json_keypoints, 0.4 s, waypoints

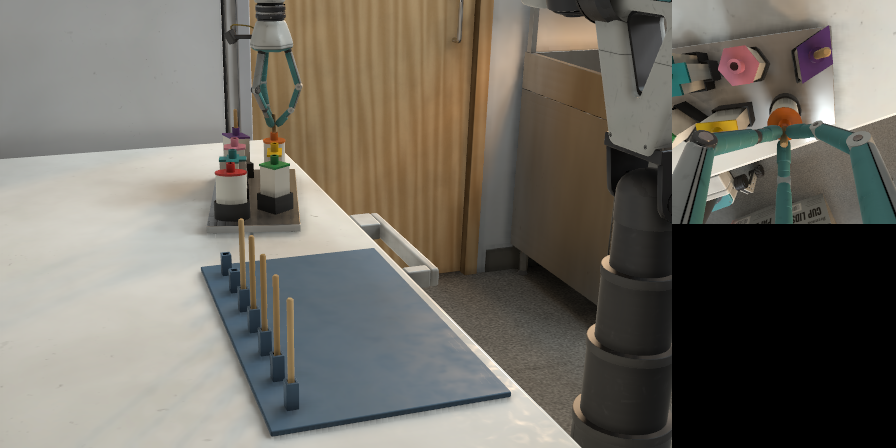R 394 -684 1005, 0 2 -100, -81 -59 -1, 5, tips 0 -9 199, 8 4 199, -8 4 199. Base. Camera 903 1022 1425, -33 -88 -34, -94 35 0
{"arm": {"points": [394.3, -686.4, 1125.4, 403.8, -676.8, 1005.5, 383.7, -691.5, 1005.3], "thumb": [0.0, -8.6, 199.5], "index": [8.0, 4.2, 199.3], "middle": [-7.8, 4.3, 199.4]}, "base": [0.0, 0.0, 0.000]}

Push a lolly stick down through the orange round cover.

{"arm": {"points": [394.0, -686.4, 1124.0, 404.8, -676.0, 1004.1, 382.5, -692.3, 1003.9], "thumb": [0.0, -10.6, 199.5], "index": [9.2, 4.3, 199.2], "middle": [-8.9, 5.3, 199.5]}, "base": [0.0, 0.1, 0.000]}
